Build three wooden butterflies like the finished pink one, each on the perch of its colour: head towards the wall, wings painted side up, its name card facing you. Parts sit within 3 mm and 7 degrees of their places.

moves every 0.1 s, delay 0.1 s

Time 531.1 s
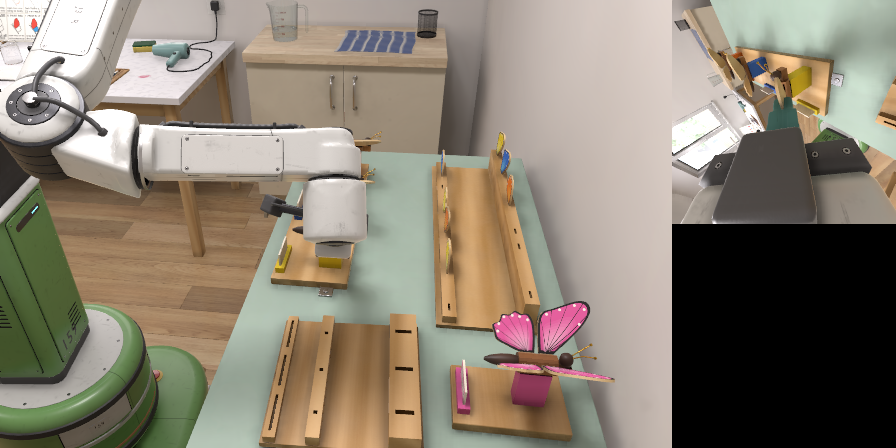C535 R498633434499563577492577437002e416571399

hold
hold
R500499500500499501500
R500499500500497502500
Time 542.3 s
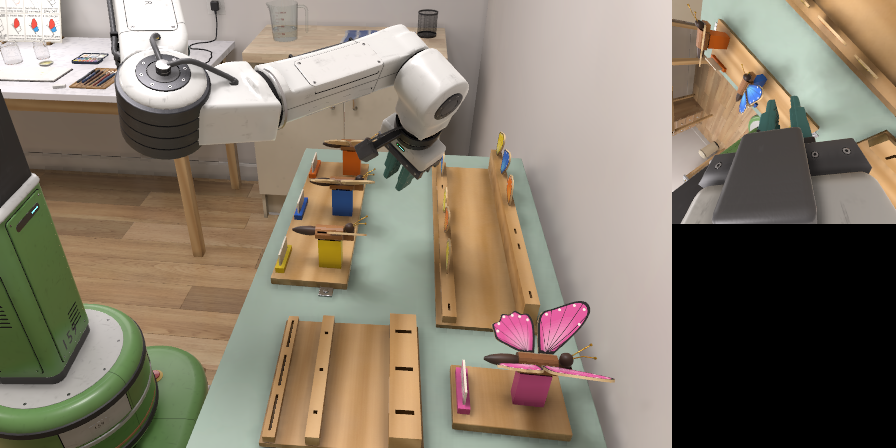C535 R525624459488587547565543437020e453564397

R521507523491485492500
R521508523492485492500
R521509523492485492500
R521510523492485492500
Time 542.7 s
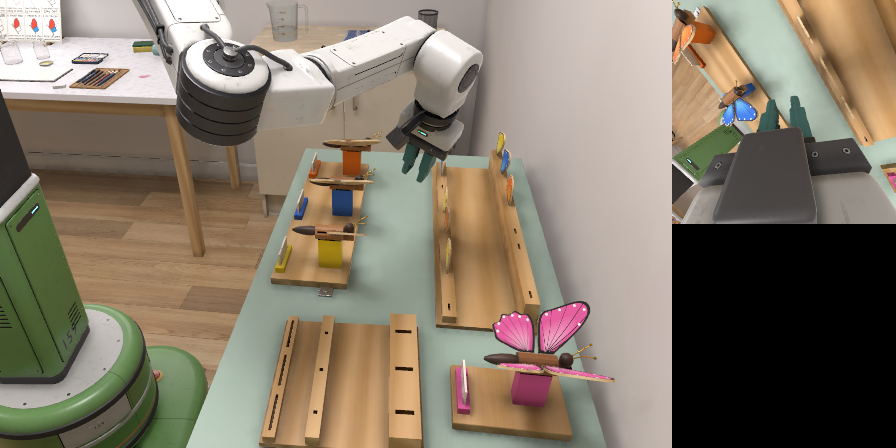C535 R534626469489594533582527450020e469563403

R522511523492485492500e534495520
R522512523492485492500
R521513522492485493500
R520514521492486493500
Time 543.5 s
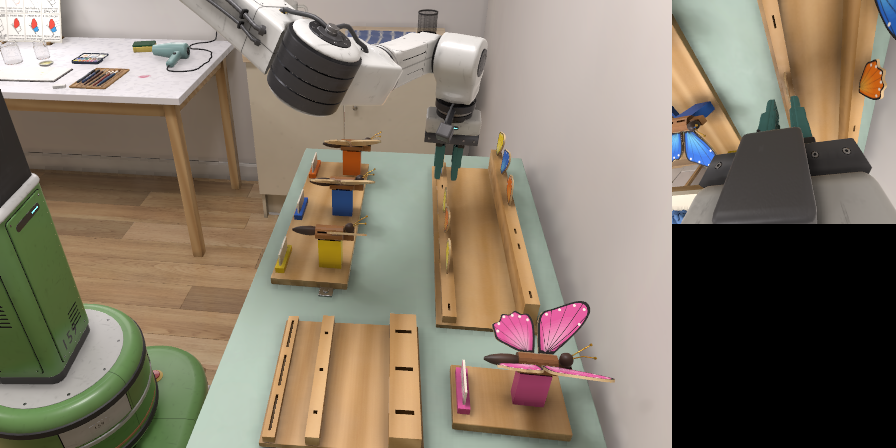C535 R551639486500600508599501484020e493563421

R501507501500499499500
R500502500
hold
hold
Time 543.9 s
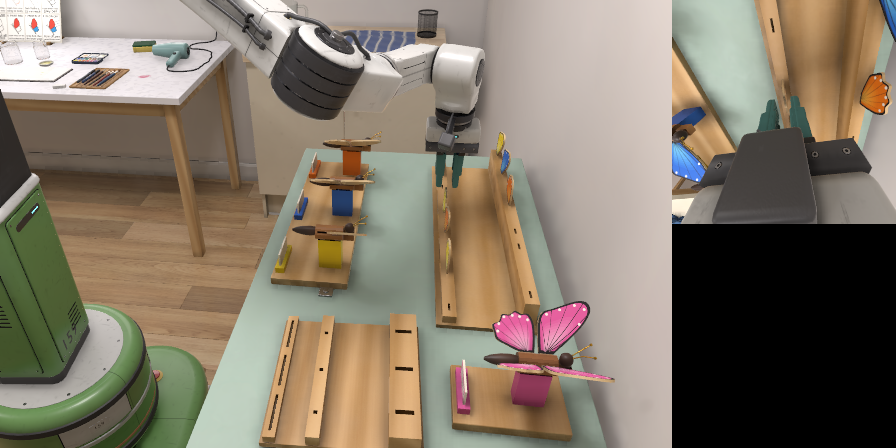C535 R552643487501600508599500487020e493565423

R500507501
R501514502500501501500
R501516502
R500513501
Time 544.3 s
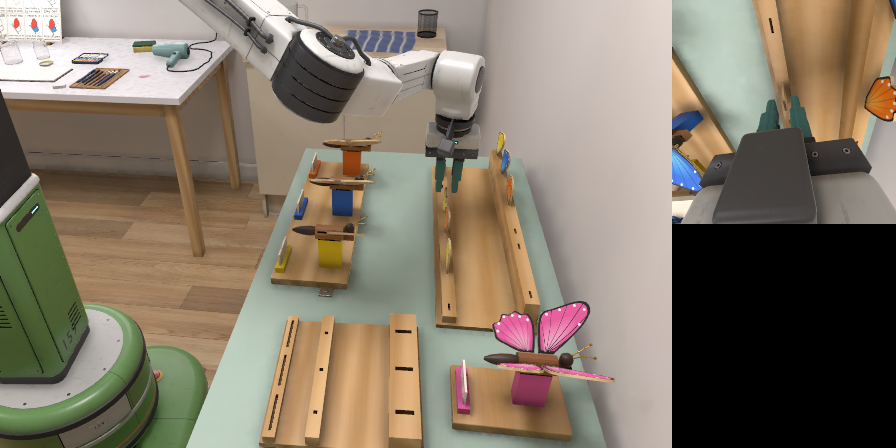C535 R553647488500600508599501486020e493566424

R499507501
hold
R500500500
R500500500500500500480
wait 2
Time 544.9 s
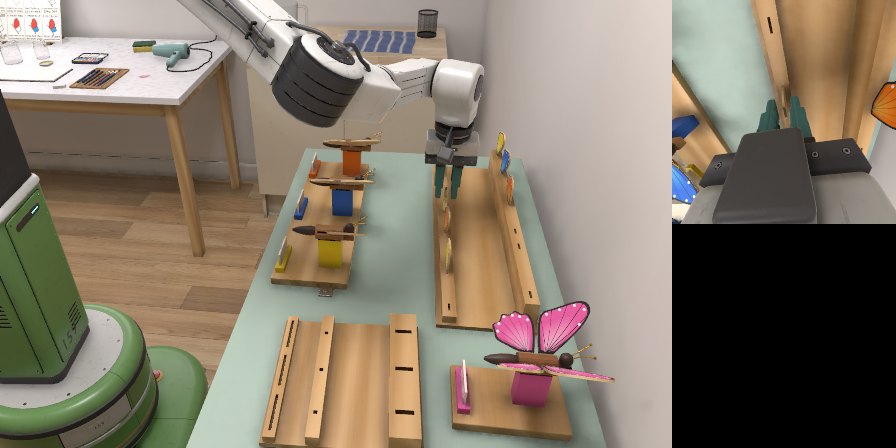C535 R552650488500600508599501486020e493568426

hold
hold
hold
hold
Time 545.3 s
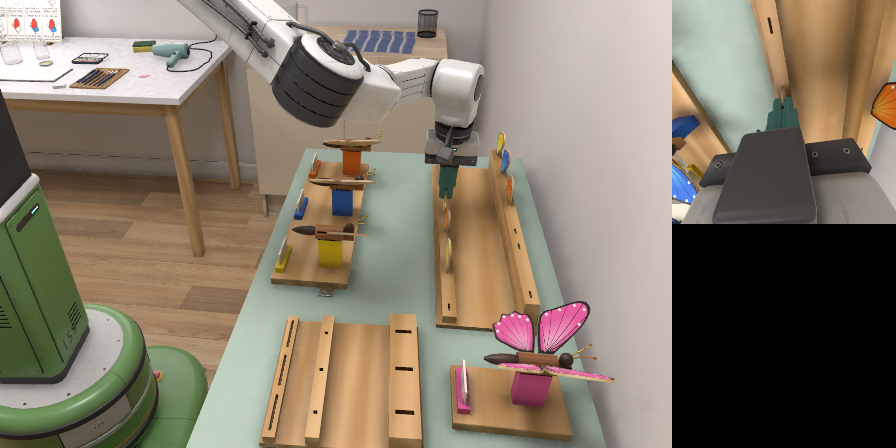C535 R552650488500600508599501486003e493568426

hold
R499499500499500500500
R500497501496500500500e508493504
R500495502493500501500
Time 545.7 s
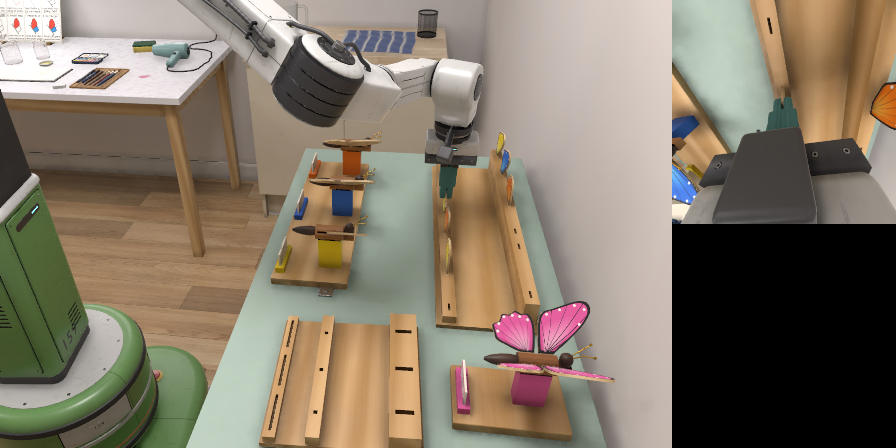C535 R552650488501600506599500486002e493568426

R500488502494500501500
R500484501
R500488500
R500495500
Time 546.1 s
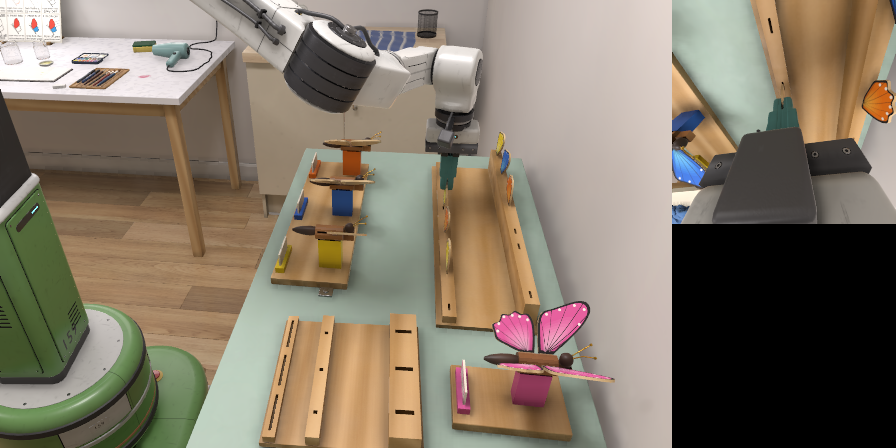C535 R553645489500600500599500486002e497564427

hold
hold
R499492499
R497485497501501500500
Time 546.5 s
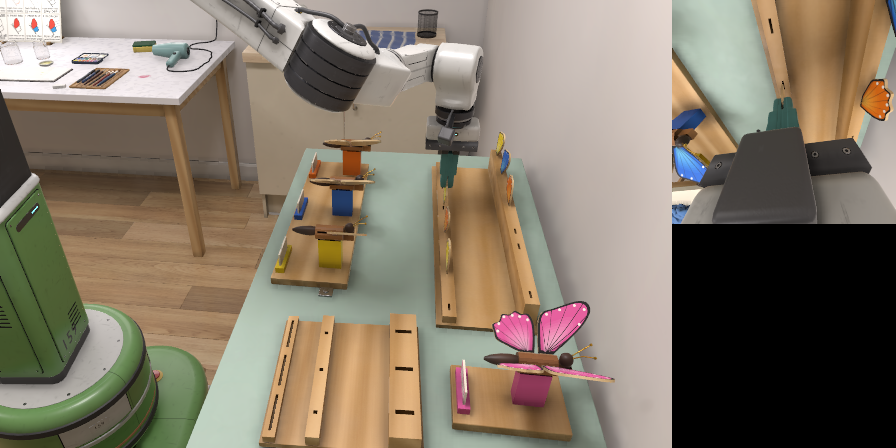C535 R552644489500600500599500486002e497564427

R491482493503505502500
R485483488505509504500
R481486483506512505500
R477490479507514506500
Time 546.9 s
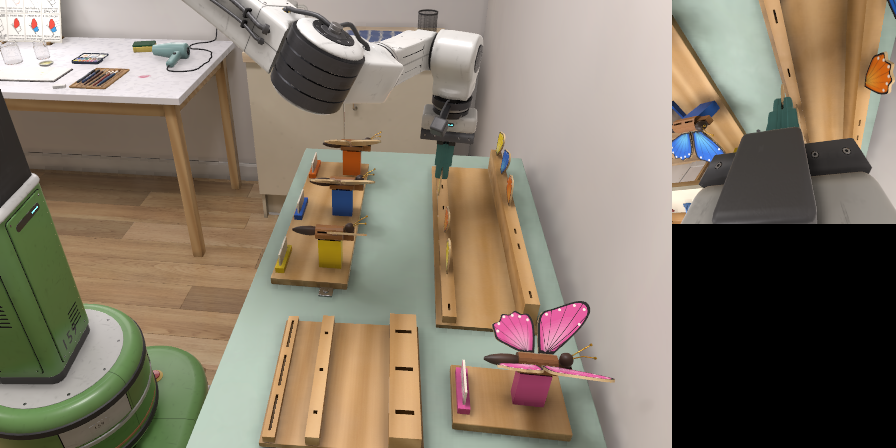C535 R548637485497600505597504477002e493562421

R475492478508515507500e470502474
R475492479508515507500
R475493479508515507500
R475494478508515506500
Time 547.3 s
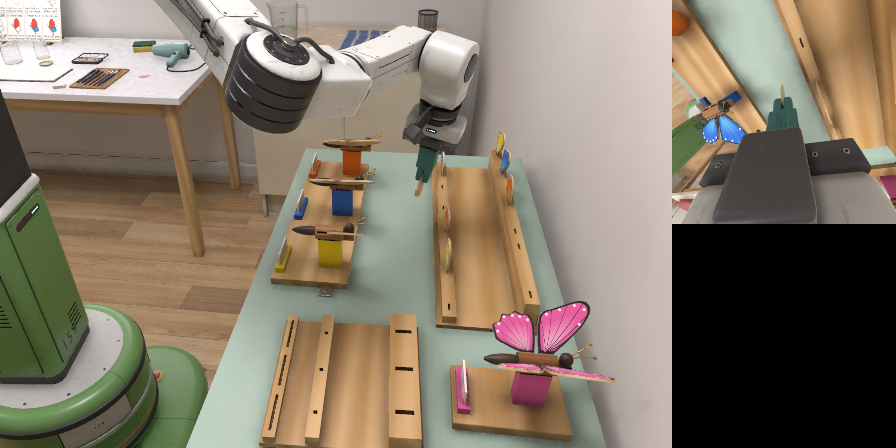C535 R537633476490598518589517457002e480563410

R476493478508516506500
R476494479508516507500
R476495479508515507500
R476495478508515507500
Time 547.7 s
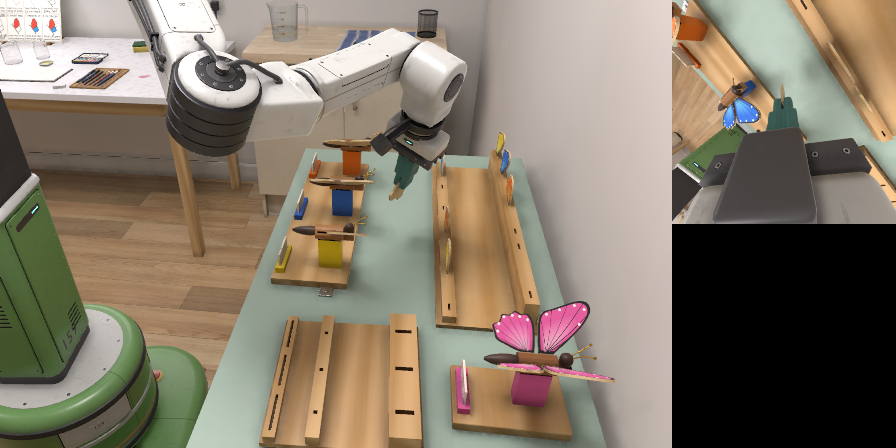C535 R527631466488594533574531440002e463566402

R476495478508515506500e461501487
R477495478508515506500
R477496478508515507500
R477496478508515507500
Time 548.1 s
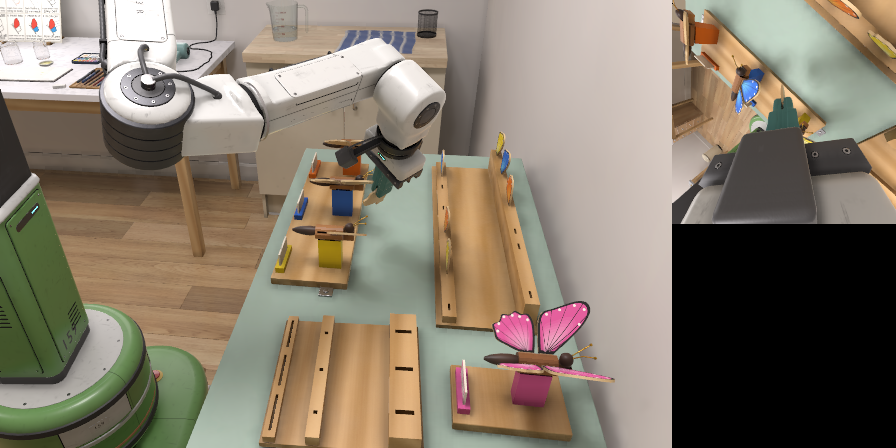C535 R516629457489588547556545430002e446567397

R477497478508515506500
R477498478508515506500
R477498478508515507500
R478498478508515507500
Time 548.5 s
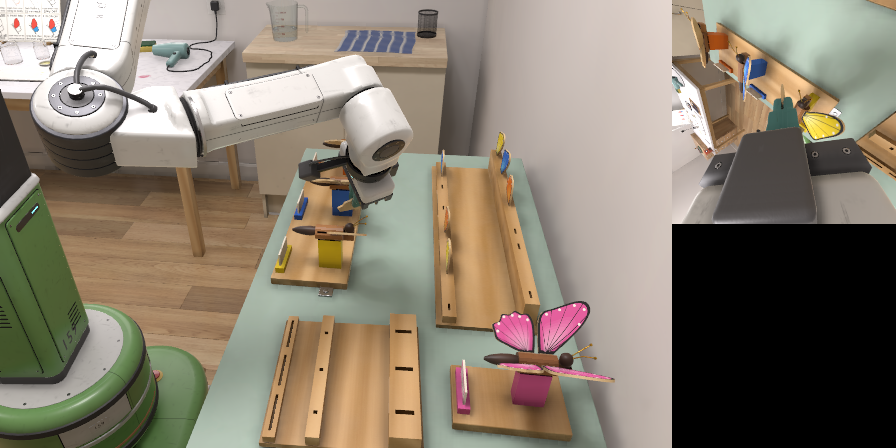C535 R506628447493580559534558426002e428569396

R478499478508515506500
R478500477508515506500
R478500478508514506500
R479500479507514506500
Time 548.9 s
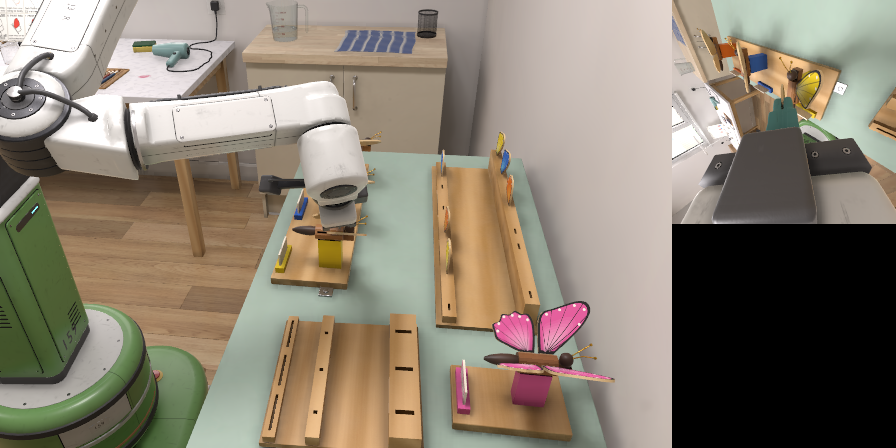C535 R497627438501572570511569429002e413570398

R483501483506513506500
R486503488505510505500e483498505
R490508497504507503500e489501505
R494511505503505502500
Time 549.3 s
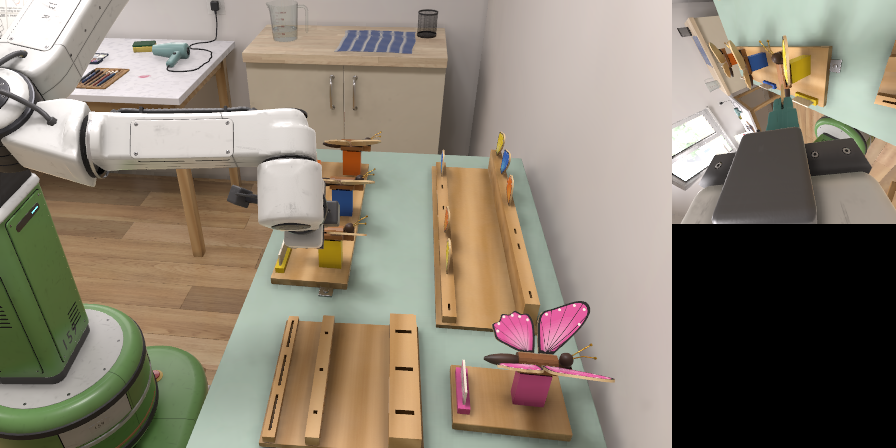C535 R489628432509566575494575435002e402570401

R498511509
R501509509
R501505506
hold
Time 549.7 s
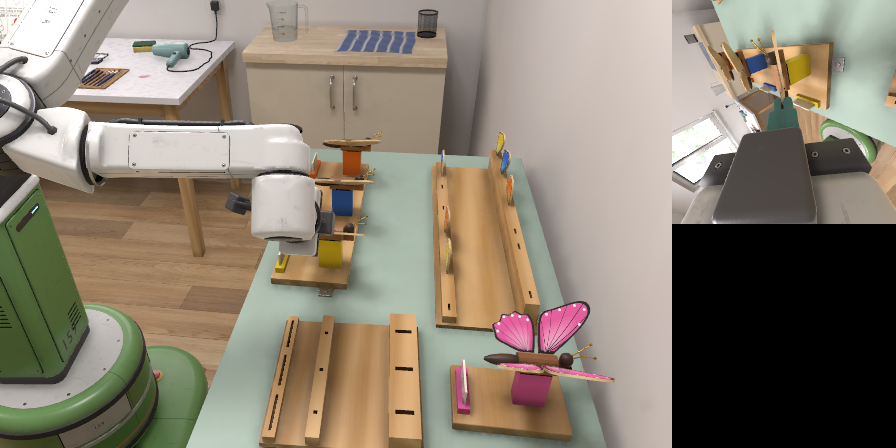C535 R489633435510564576491577436002e401572404

hold
R500502502
R501504504
R501504505
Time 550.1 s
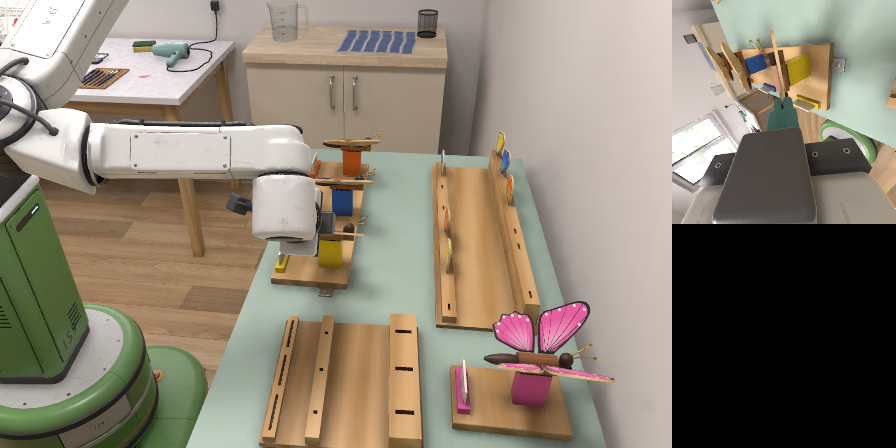C535 R489634436510564576491577436002e401573404

R501504505
R500503505500501499500
R500503504500502499500
R500503503502502499500
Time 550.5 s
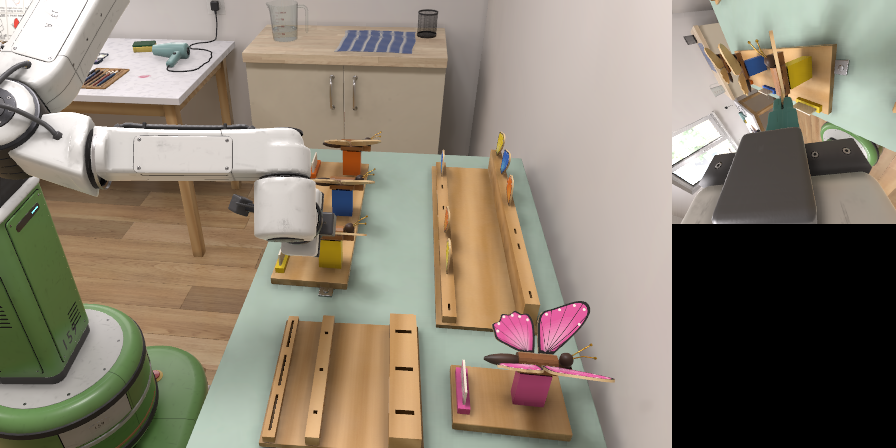C535 R489635438511564576491577436002e401574405

R500503502505501499500
hold
hold
hold
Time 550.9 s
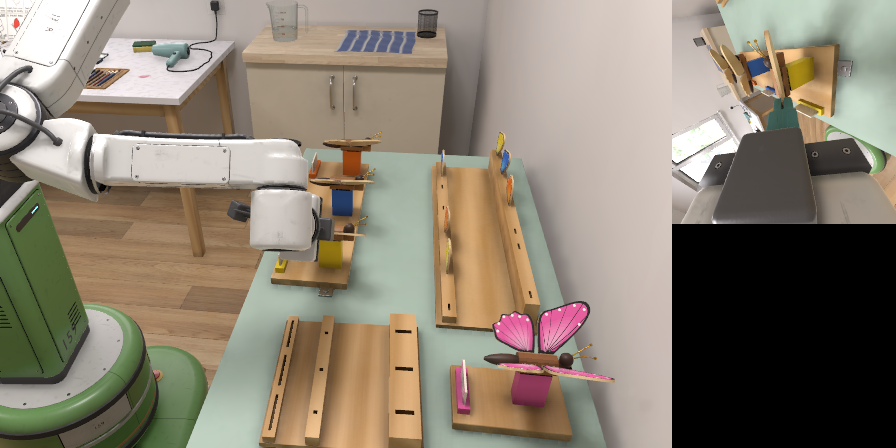C535 R489636438513561578491579440002e400576406

R500500500500500500513
hold
hold
hold
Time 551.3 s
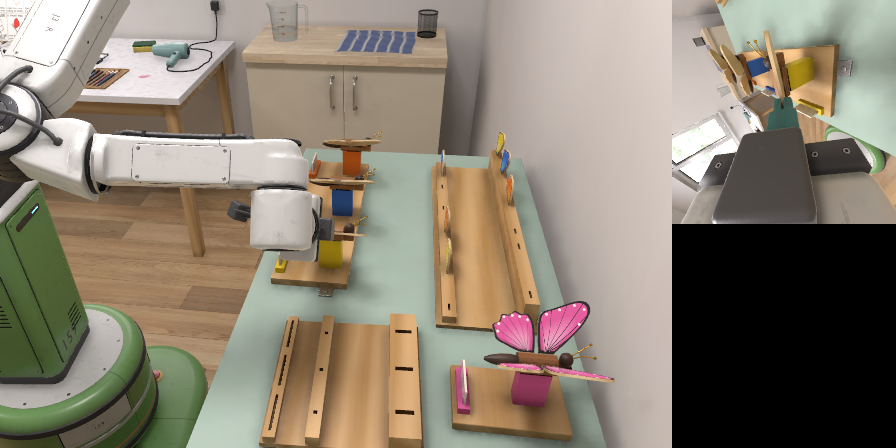C535 R489636438513561578491579440002e400576406

hold
hold
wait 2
R499497497
R499493491
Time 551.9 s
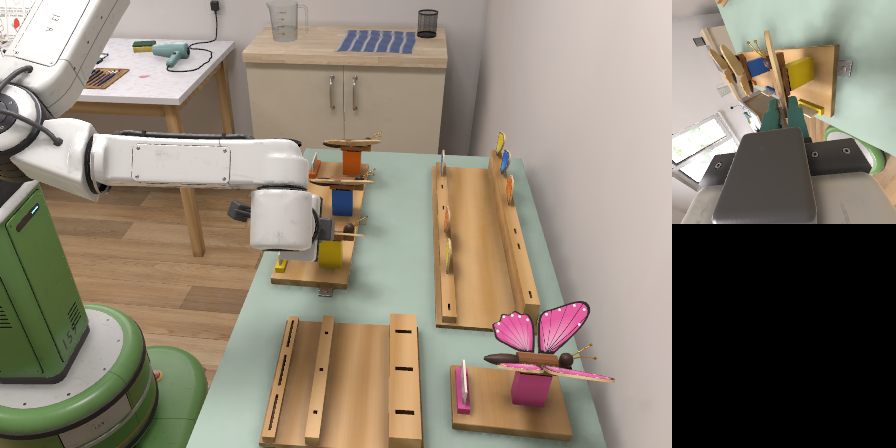C535 R489636438513561578491579440015e400576406

R499488486500500501505
R500484483499501502500
R504483486499504502500
R508487495498506503500
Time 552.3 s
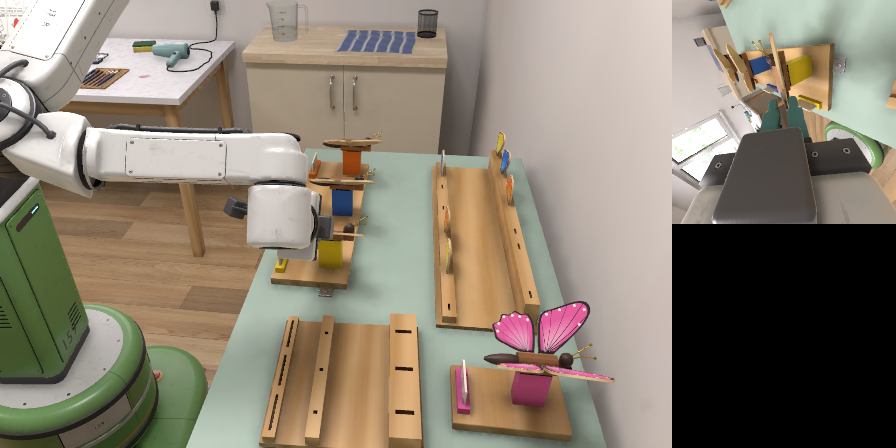C535 R489632433513561578489579440015e400573404

R509491502498506504500
R509494504498506503500
R512494506497508504500
R517493510496510506500
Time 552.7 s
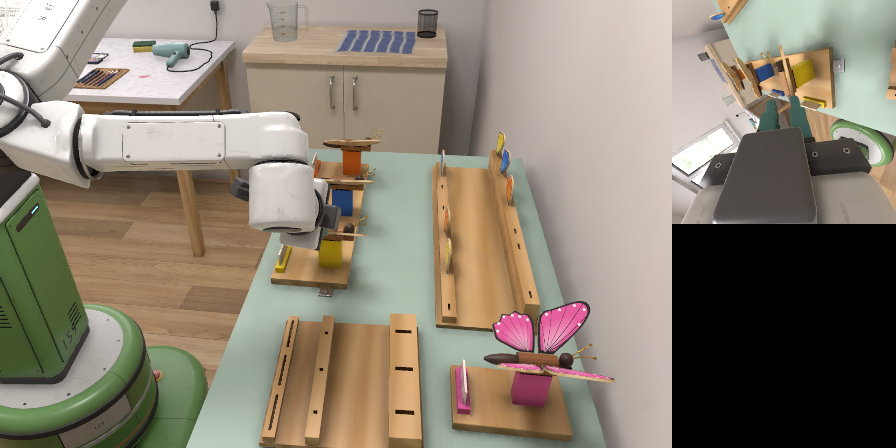C535 R493627432517564575480576439020e400571403

R520492513495512508500e508492492
R522492514494514509500e511491491
R524493514494515509500e514493492
R524494514495516509500
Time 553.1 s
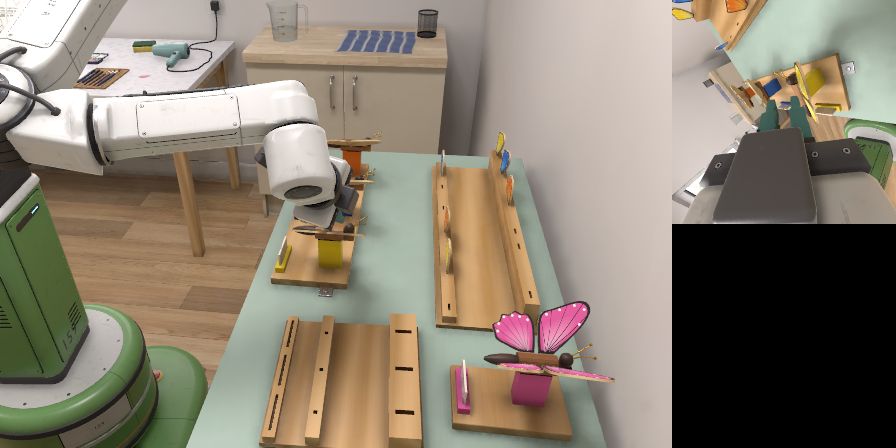C535 R501624437521572566461568438020e404568400

R524495514494516509500
R524495514494515509500
R523497514494515509500
R523499514494516509500
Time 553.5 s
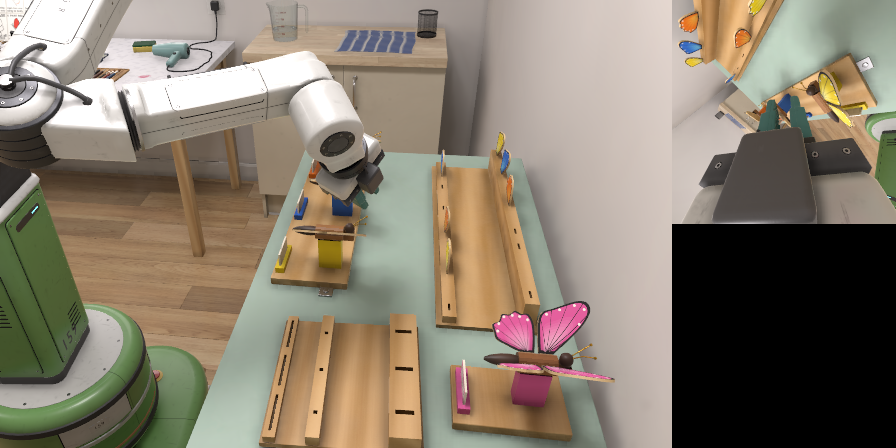C535 R512622443524580555439556444020e413566397

R523500515494516508500
R523501514494515508500
R522502513495515509500
R522503514495516509500
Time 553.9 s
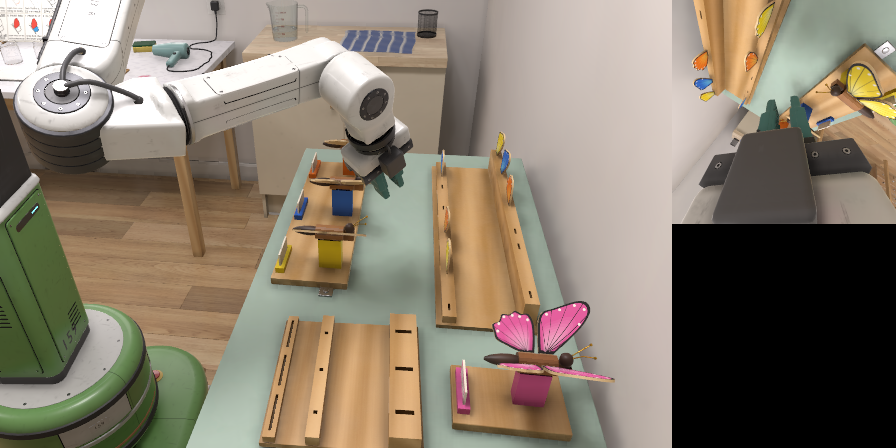C535 R522622449524588541421543456020e426568396

R522504514494516509500
R522505514494515509500
R522506514494515509500
R522507514494515509500e544499511
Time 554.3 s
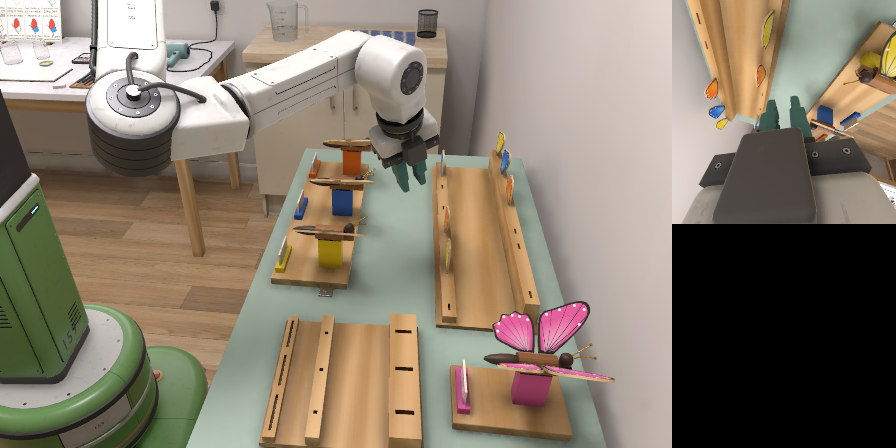C535 R531624455519594529408527473020e444570398

R521509514494515509500
R521509514494515509500
R521510514494515509500
R520511513494514508500
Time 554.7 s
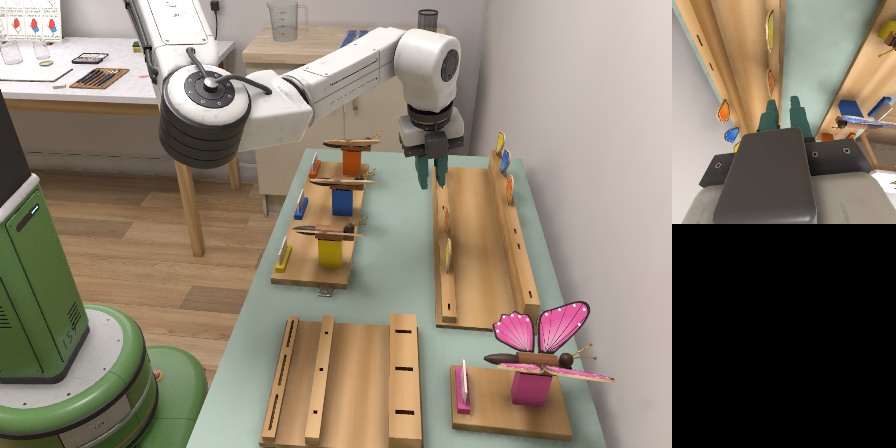C535 R541627461511598517401512493020e462570404

R517514512495512507500
R513518510496510505500
R508519507498506503500
R503516504499503501500e506503507
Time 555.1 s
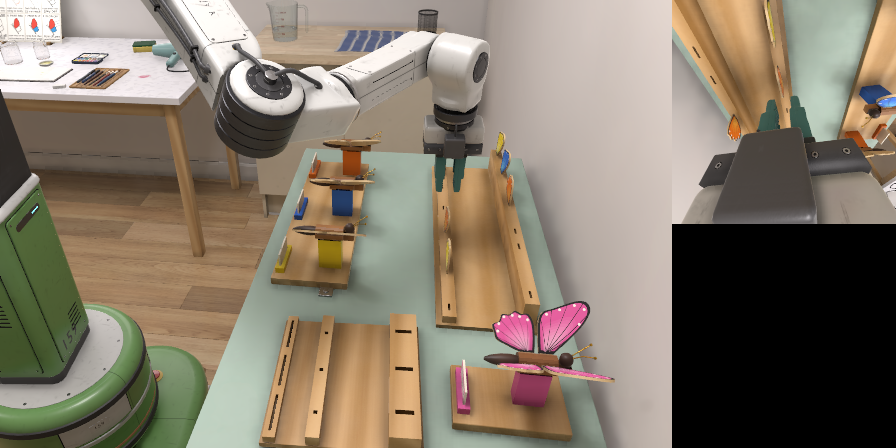C535 R549634466502600509401501511020e476572413

R501510501e503501503
R501503500500500500500
R500500500
hold
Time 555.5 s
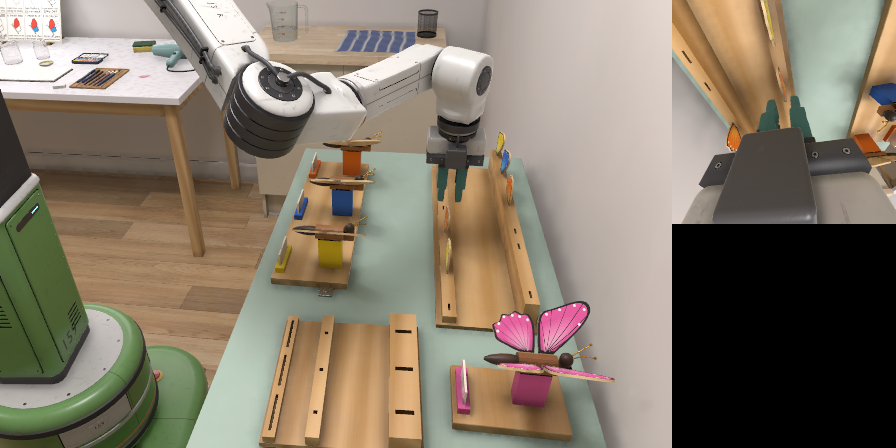C535 R550639467501600508401500514020e478573415

hold
R500506501
R500512501
R499518502
